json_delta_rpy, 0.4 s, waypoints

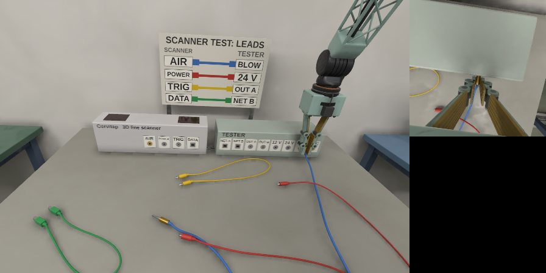R -49 -775 70, 0 1 -100, -100 0 0, 12. Camera 411 -67 507, -5 -87 -49, -100 3 5

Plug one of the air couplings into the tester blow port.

{"arm": {"position": {"x": 0.3, "y": -11.9, "z": 0.4}, "rotation": {"roll": -0.3, "pitch": 0.0, "yaw": 0.2}, "grip": 0.00}}
